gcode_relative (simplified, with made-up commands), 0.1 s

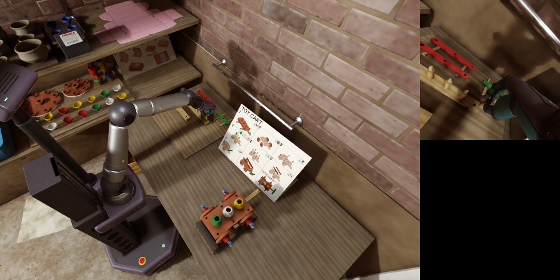R 663 125 901, 0 0 -100, 100 1 0, 6, tips 15 37 125, 24 59 126, 6 56 125, -10 41 57, -21 41 52. Base. Camera 169 -610 1865, 34 48 -81, 81 -58 -1

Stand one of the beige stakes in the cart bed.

G91 G1 X-7.0 Y-21.5 Z4.6 A0.0 B0.0 C0.0 S0.0
